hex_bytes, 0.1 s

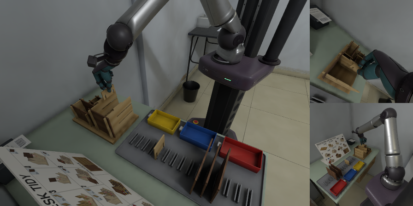R -212 356 508, 3 100 -3, -87 4 49, 0, tips 15 40 125, 21 55 125, 3 54 124, -10 40 66, -21 39 59. Base. Camera 558, -3 66 75, 100 5 0

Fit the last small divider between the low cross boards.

7A891B8037EF8027ECFFF800800800800800800800800800800800800800800800800800800
